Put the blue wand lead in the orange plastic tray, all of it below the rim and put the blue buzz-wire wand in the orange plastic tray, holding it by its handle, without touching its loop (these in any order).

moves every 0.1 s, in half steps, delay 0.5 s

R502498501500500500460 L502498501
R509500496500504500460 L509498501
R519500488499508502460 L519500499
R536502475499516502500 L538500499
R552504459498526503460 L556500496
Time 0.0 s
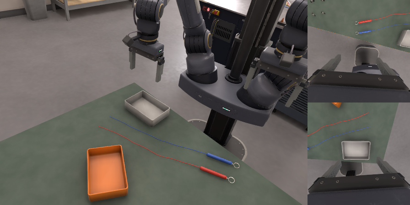C540 R503610422500600500420500561110e529534494 L592592377500600500420500560110e658530419

R566506446500532504460 L574498492
R575508439499536506468 L587498490
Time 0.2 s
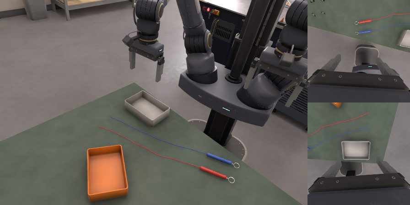C540 R503610422500600500421500562110e529534494 L592592377500600500420500560110e658530419

R577510439497538505500 L594498490
R576510440497538505500 L595498493
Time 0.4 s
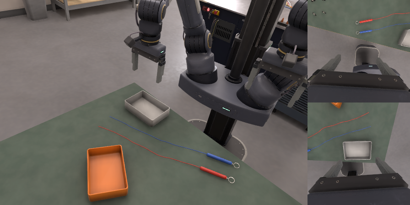C540 R506611420500600500424500566088e529534493 L596592376500600500420500560110e661530420

R576512440497538505500 L587500493
R577516439497538505500 L577500491
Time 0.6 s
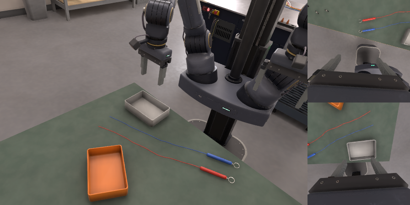C540 R513611414498600500433499574060e531534488 L603592375500600500420500560110e665530423

R576518438497538505500 L560498493
R577522439497538505500 L543498497
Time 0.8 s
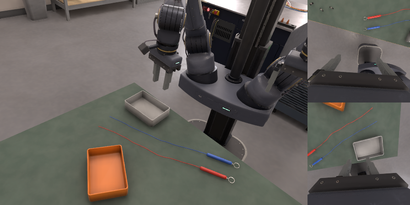C540 R521613407496600500444498583042e533535483 L613592374500600500420500560110e670531428

R576524440497540505500 L525498501
R574526441498538503500
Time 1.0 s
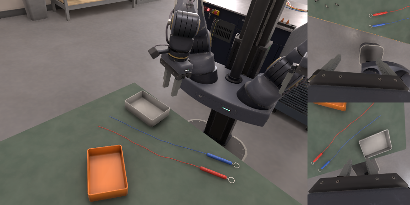C540 R529614400493600500456497590042e537535476 L622592373500600500420500560110e674531432

R574530441498538503500
R573534443497540505500
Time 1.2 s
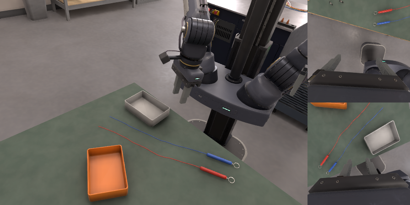C540 R537616394492600500468497595042e541537469 L629592372500600500420500560110e676532435

R573540446497540505500
R568548447497538505500
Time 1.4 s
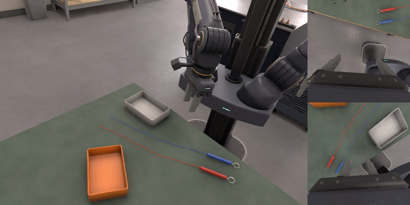C540 R545618387489599501482497598042e546539462 L632592372500600500420500560110e677532436

R557556454497536505500
R546560464497534505500
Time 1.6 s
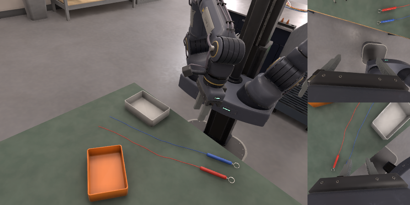C540 R552622380488599503496497600042e551543454 L632592372500600500420500560110e677532436

R532556477498528503500
R515542490499518502500
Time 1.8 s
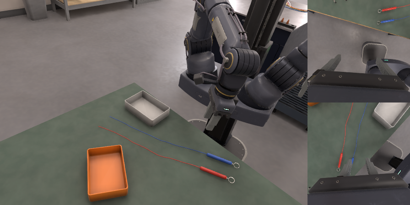C540 R560626374487599504511498599042e558548447 L632592372500600500420500560110e677532436

R504524498499510502500
R499510502
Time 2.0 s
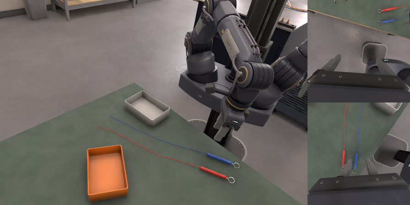C540 R566632369485599505524498597042e564554441 L632592372500600500420500560110e677532436

hold
hold
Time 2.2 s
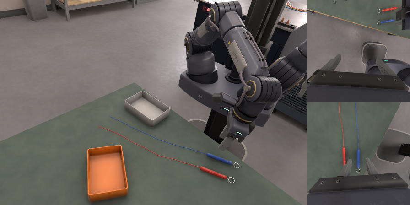C540 R570638366484599507535499594042e567559437 L632592372500600500420500560110e677532436

hold
R501498503
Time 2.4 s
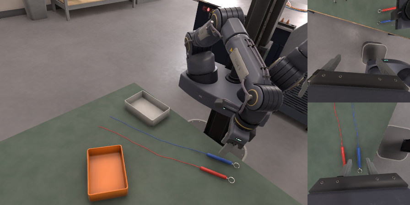C540 R571641365484598507539499592042e568561436 L632592372500600500420500560110e677532436

hold
R501496505 L500496504
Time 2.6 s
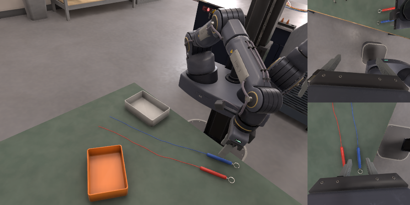C540 R571642365484598507539500592042e568561435 L632592372500600500420500560110e677532436

hold
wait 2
R499508502
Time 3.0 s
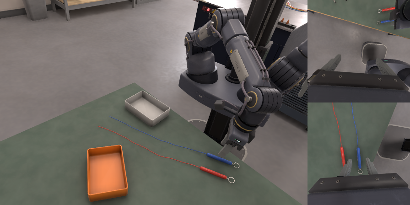C540 R571642365484598507539500592042e568561435 L632592372500600500420500560110e677532436

R499518502
R499534502498500499500
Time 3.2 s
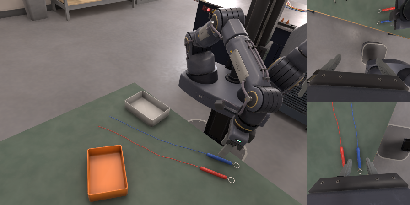C540 R571641366484598507539500592042e568561436 L632592372500600500420500560110e677532436

R500542500
R499542502
R499536502
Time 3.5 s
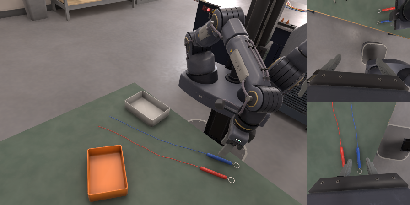C540 R571641366484598507539500592042e569561436 L632592372500600500420500560110e677532436

R499524502
R499516502
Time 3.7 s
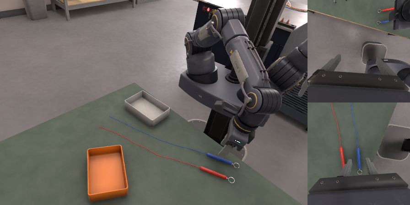C540 R571644366484598507539500592042e569562435 L632592372500600500420500560110e677532436

hold
hold
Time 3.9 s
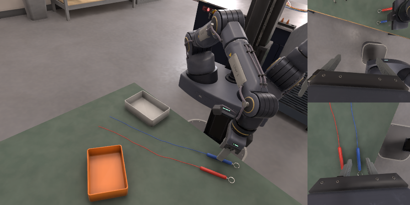C540 R571649365484599507539500592042e569564434 L632592372500600500420500560110e677532436

R501498503500500500460
R501498503500500500460
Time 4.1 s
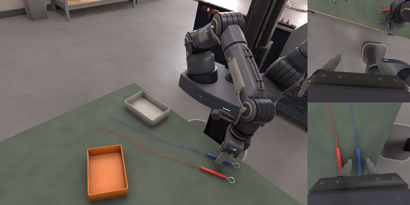C540 R571653365484599507539500592042e569565433 L632592372500600500420500560110e677532436

R501498503500500500460
hold
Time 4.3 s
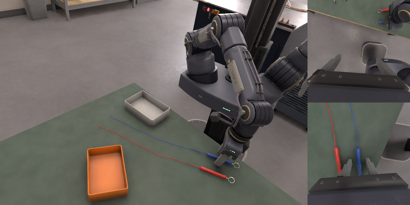C540 R571654365484599507539500592042e569565433 L632592372500600500420500560110e677532436

R499498502500500500468
hold
hold
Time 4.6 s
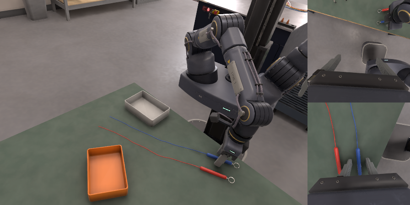C540 R571654365484599507539500592042e569565433 L632592372500600500420500560110e677532436

hold
hold
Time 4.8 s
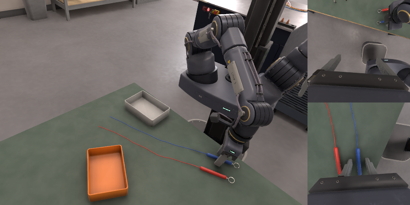C540 R571654365484599507539500592025e569565433 L632592372500600500420500560110e677532436

hold
R496486502497498501500
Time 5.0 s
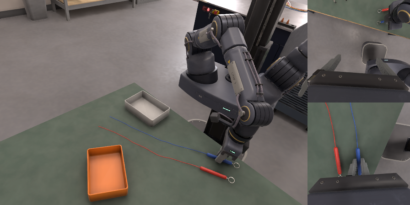C540 R571654365484598507539500592011e569565433 L632592372500600500420500560110e677532436

R490472501497496501500e488486509
R484458500495488504500
R478450499492480507500
R475436495487474511500
R473428491486470513500
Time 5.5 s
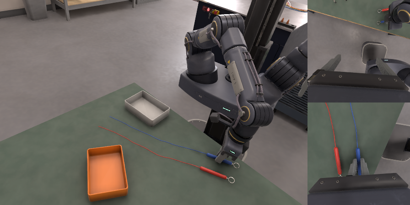C540 R571654365484598507539500592010e569565433 L632592372500600500420500560110e677532436

R474426489487468514500
R473424487488468516500
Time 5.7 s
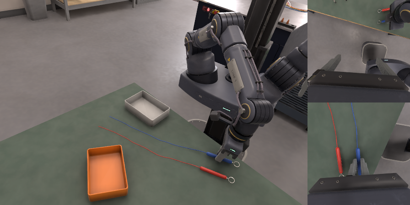C540 R569651365483598505537501593010e567562435 L632592372500600500420500560110e677532436

R474426485488468516500
R473424482488468516500
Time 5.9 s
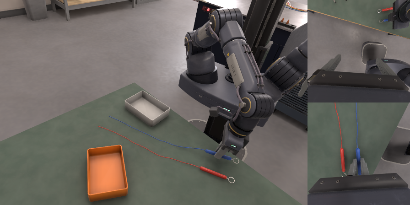C540 R567645365480598500529506596010e567558438 L632592372500600500420500560110e677532436

R473426482490470517500
R474424480489470519500
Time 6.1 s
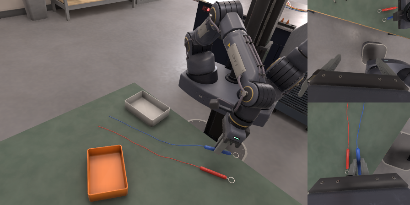C540 R564638363476597492517512598010e566553442 L632592372500600500420500560110e677532436

R474426480491470520500
R473428479491470520500
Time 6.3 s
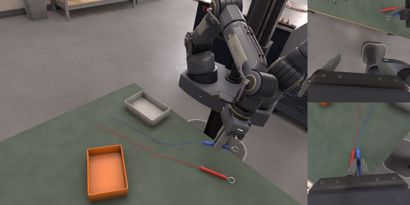C540 R562630362472595485505517598010e566550445 L632592372500600500420500560110e677532436

R471426478491470520500
R470428480492470521500
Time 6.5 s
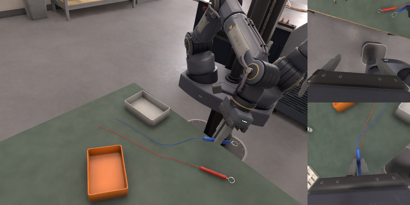C540 R559622360468592478493520598010e565547448 L632592372500600500420500560110e677532436

R466428478494470522500
R464428479493472524500
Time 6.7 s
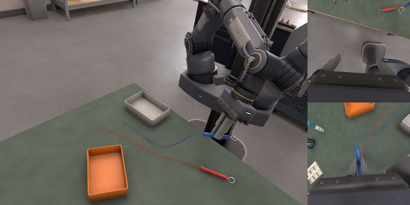C540 R556614357465589471480523595010e565545451 L632592372500600500420500560110e677532436

R460430481493472524500
R457432482495472525500
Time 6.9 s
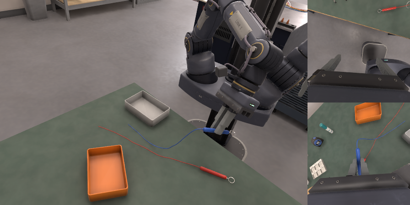C540 R553607355462585464468524592010e564543453 L632592372500600500420500560110e677532436

R455434483497474526500
R449436484497474526500
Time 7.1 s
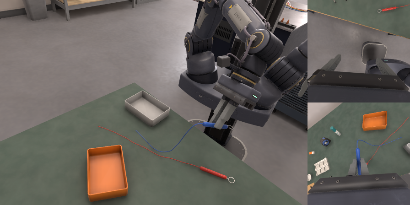C540 R550599353460581458456523587010e562542455 L632592372500600500420500560110e677532436

R447440488498474524500
R442442489498474527500
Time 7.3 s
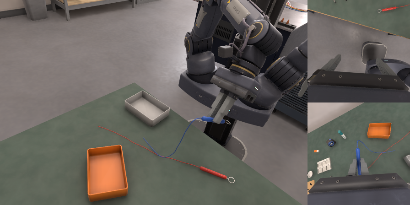C540 R546592350458577452446521581010e561540456 L632592372500600500420500560110e677532436

R438444492498474527500
R433448496500474528500
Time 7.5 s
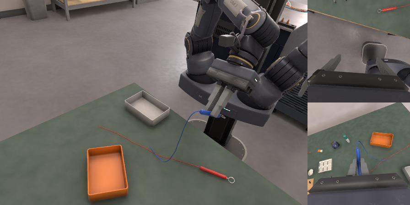C540 R541585348456572447436516575010e559540458 L632592372500600500420500560110e677532436

R430456501501474526500
R429458503502476529500
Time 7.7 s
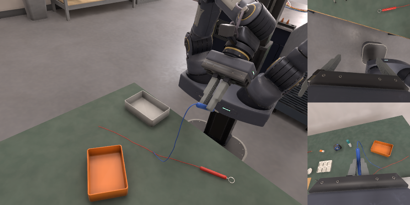C540 R536579346455568442428510568010e556539459 L632592372500600500420500560110e677532436

R427462506502476529500
R424466507503476530500
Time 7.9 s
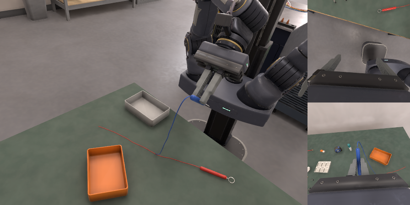C540 R530573345454563438421503561010e553539460 L632592372500600500420500560110e677532436

R421470512504478528500
R426474512505478526500
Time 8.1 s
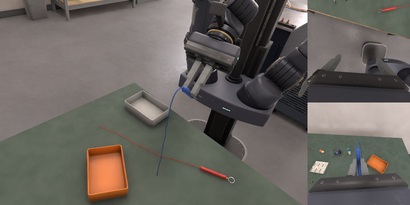C540 R523568344454559433415494553010e549538462 L632592372500600500420500560110e677532436

R426478515505480526500
R431484515505482526500
